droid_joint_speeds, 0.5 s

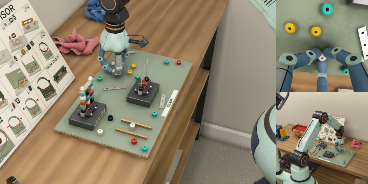R joints 7 40 90 1 43 -75, 536 -65 27, 0 0 -100, 38 92 0, 9, tips 0 -11 146, 10 6 146, -13 7 147. Torso joints 288. Base. Camera 112 955 815, 25 -74 -62, -94 -35 4

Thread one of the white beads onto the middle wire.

[-0.01, -0.16, 0.06, 0.00, 0.09, 0.02, 1.00, 0.000, 0.000, 0.000, 0.000, 0.000, 0.000, 0.000, 0.000, 0.000, 0.000, 0.000, 0.000, 0.000]
